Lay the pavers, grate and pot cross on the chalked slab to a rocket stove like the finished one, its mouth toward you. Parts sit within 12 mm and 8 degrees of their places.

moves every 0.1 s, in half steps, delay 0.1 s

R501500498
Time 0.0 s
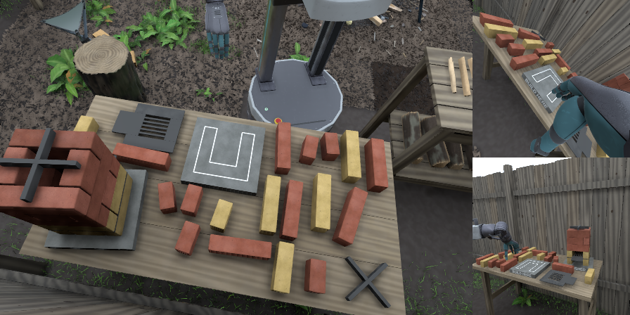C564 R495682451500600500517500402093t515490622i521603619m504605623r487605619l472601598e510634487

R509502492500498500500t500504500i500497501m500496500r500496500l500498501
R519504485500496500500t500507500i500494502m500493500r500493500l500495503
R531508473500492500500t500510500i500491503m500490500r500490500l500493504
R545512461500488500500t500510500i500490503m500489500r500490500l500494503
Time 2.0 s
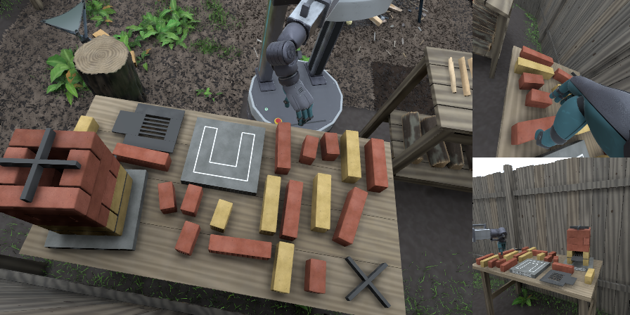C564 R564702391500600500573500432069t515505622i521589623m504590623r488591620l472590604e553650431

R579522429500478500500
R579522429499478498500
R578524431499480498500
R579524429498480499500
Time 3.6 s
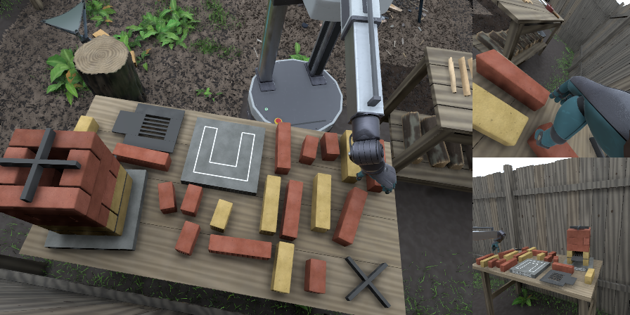C564 R628721337500600500599500484069t515505622i521589623m504590623r488591620l472590604e601667363

hold
R498500499500500500500
R498500499
B500497500
B500489500
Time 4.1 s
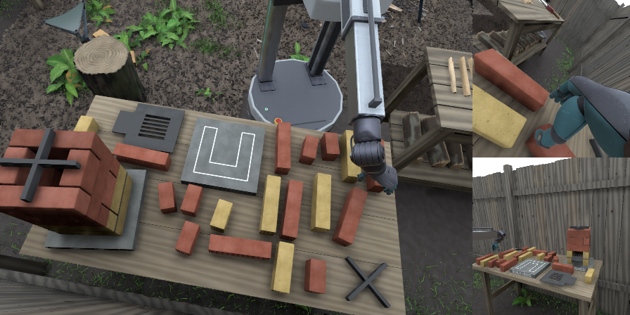C564 R628721336500600500599500484069t515505622i521589623m504590623r488591620l472590604e602668362

B500479500
B501469500
B501459500
B501450500
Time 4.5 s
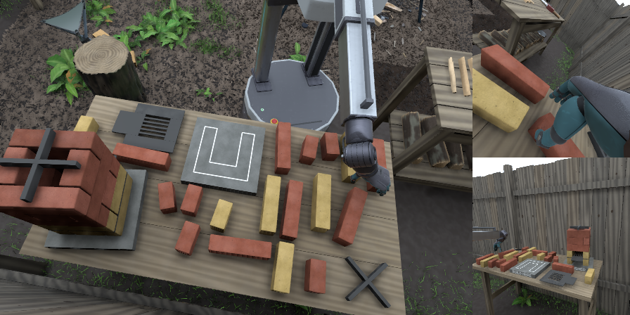C564 R620721335500600500599500484069t515505622i521589623m504590623r488591620l472590604e594668360

B501445500
B501440500
B501437500
B501434501
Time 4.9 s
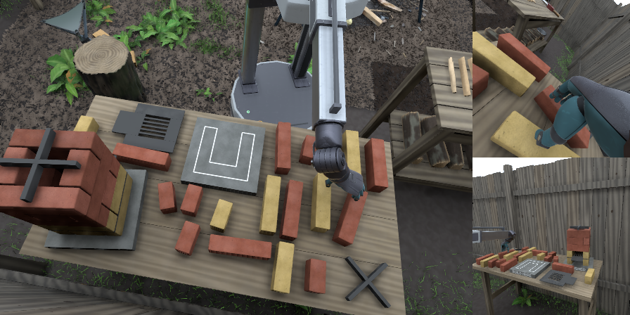C564 R596721330500600500599500484069t515505622i521589623m504590623r488591620l472590604e570668355

B501434501
B501436500
B501439500
B501445500
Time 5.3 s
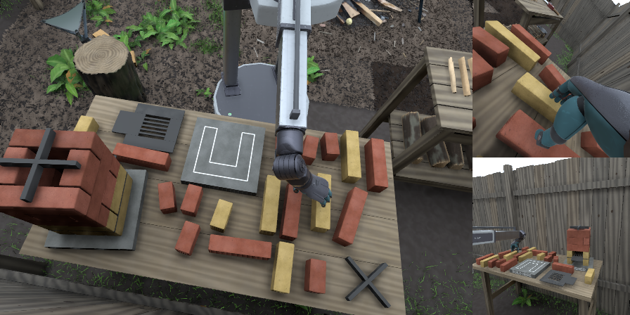C564 R568721324500600500599500484069t515505622i521589623m504590623r488591620l472590604e542668350

B501453500
B501461500
B501469500
B500480500
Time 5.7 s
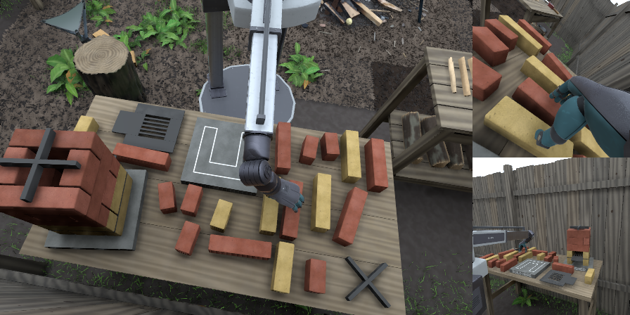C564 R547721320500600500599500485069t515505622i521589623m504590623r488591620l472590604e521668345

B500490500
hold
hold
hold
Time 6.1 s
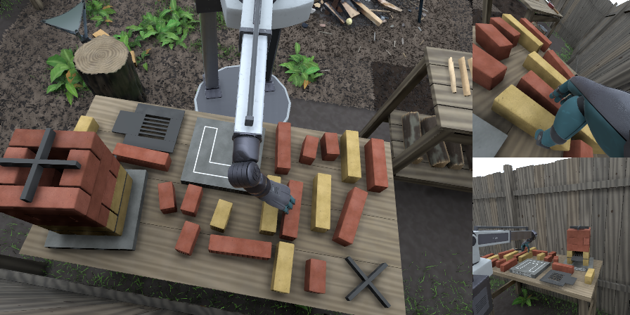C564 R541721319500600500599500484069t515505622i521589623m504590623r488591620l472590604e515668344

hold
R494510500t500502500m500499500l500506498
R491522504t500504500i500497500m500496500r500497500l500503499
R493526502t500509500i500496501m500498500r500496500l500499501
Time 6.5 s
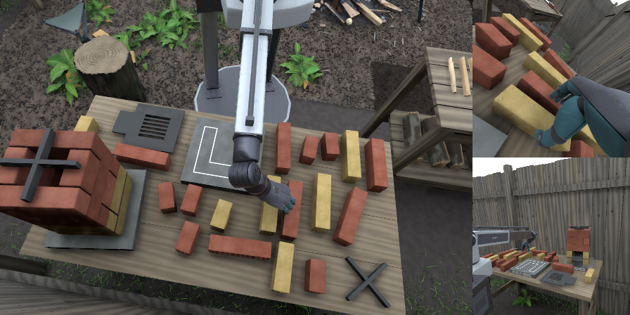C564 R541722319500600500599500485069t515506622i521589623m504590623r488591620l472592603e515668344

R496524501t500500499i500499500r500500499l500501499
R496524501t500501500i500498500m500499500r500498500l500499500
R498524499t500510499i500493501m500496500l500497501
R500524500t500499500i500499500m500499500l500498501
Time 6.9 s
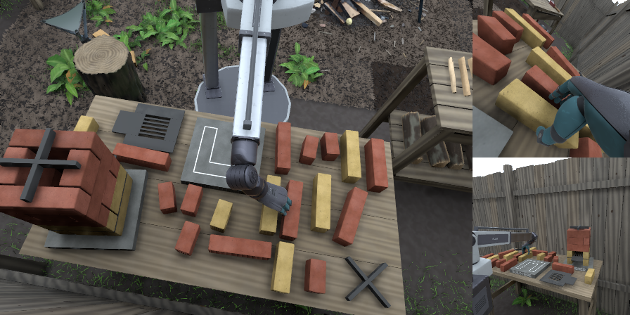C564 R540728320500600500599500485062t515510622i521586623m504587623r488588619l472593603e514673345

R500522500t500505499i500498500m500497499l500496502
R498520499t500494500i500504499m500501500
R498518499
R500514500
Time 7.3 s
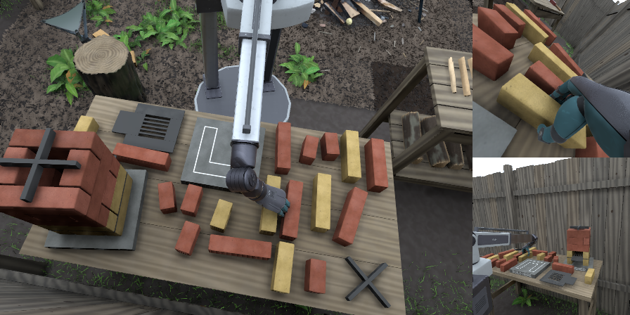C564 R540733320500600500599500485055t515514622i521584623m504584623r488586620l472589604e514678345

R500508500
Rt500499500m500502500
R501504498i500499500
hold
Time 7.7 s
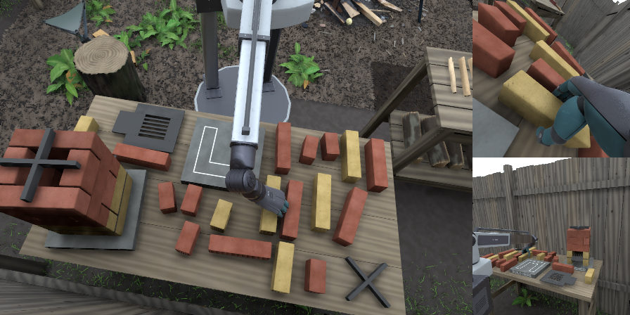C564 R539735320500600500599500484061t515510622i521587623m504585623r488586620l472588605e514679345

Rm500503500
R502502499t500501500i500495500m500499500r500499500l500499500
R506506500t500504500i500492500m500495500r500496500l500496501
R511508499499502502500i500492500l500497501
Rt500504500i500498500m500501500r500496500l501500500
